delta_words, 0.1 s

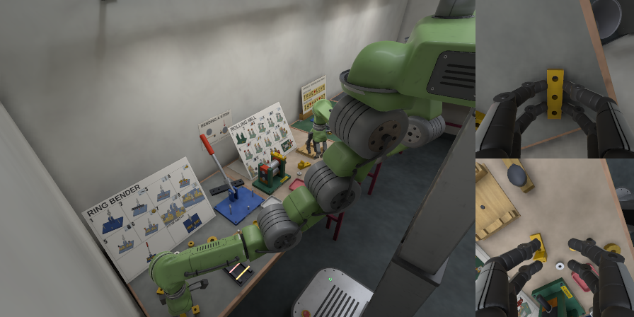R 356 731 1037, 0 100 0, 27 0 -96, 39, tips 18 -27 146, 18 27 146, -18 28 147, -18 -27 146. L -223 827 338, 0 100 0, 31 0 -95, 19, tips 18 17 146, 18 -17 146, -18 -17 146, -18 17 146. Base. Camera 841, -4 58 82, 100 7 0

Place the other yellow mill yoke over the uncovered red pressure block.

R right 0 tipaway 0 close 1t500500500i500500500m500500500r500500500 L left 1 up 4 away 1 tipaway 0 close 17t500478490i500530485m500530485r500470485 B500500500
